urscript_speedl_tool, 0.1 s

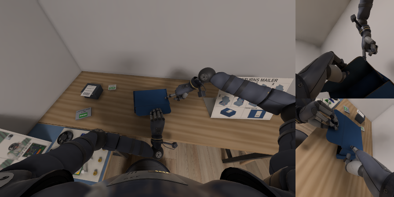R 216 516 382, 18 98 -5, -94 19 28, 0, tips 30 83 86, 25 144 96, 5 40 64, -9 38 59, -21 38 55. L 63 506 301, -6 9 99, -11 99 -10, 0, tips 15 -38 124, 22 -51 126, 4 -50 125, -12 -48 121, -27 -49 109. Base. Head -1 52. Camera 663, 0 79 61, 100 0 0

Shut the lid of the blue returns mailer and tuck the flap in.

speedl(in_tool([0.000, 0.000, 0.000, 0.00, 0.00, 0.00]), a=5) # right
rq_move(255) # right
set_thumb([0.000, 0.000, 0.000]) # right
set_index([0.012, 0.016, -0.015]) # right
set_middle([0.000, 0.000, 0.000]) # right
set_ring([0.000, 0.000, 0.000]) # right
set_little([0.000, 0.000, 0.000]) # right
speedl(in_tool([0.000, 0.000, 0.000, 0.00, 0.00, 0.00]), a=5) # left
rq_move(255) # left
set_thumb([0.000, 0.000, 0.000]) # left
set_index([0.000, 0.000, 0.000]) # left
set_middle([0.000, 0.000, 0.000]) # left
set_ring([0.000, 0.000, 0.000]) # left
set_little([0.000, 0.000, 0.000]) # left
set_base([0.000, 0.000, 0.00])
set_head([0.00, 0.00])
